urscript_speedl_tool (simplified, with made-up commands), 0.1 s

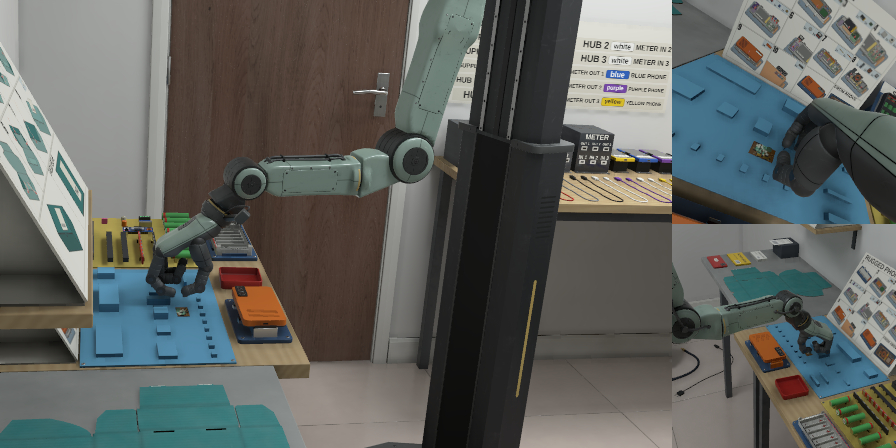R -242 688 1701, 4 99 -11, -99 2 -17, 0, tips 22 42 129, 24 70 130, 8 52 89, -14 49 80. Camera 705, 3 29 96, 100 -9 0

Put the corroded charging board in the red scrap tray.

speedl(in_tool([0.027, 0.002, 0.014, 0.00, 0.00, 0.00]), a=5)
rq_move(254)
set_thumb([0.000, 0.000, 0.000])
set_index([0.000, 0.000, 0.000])
set_middle([0.000, 0.000, 0.000])
set_ring([0.000, 0.000, 0.000])
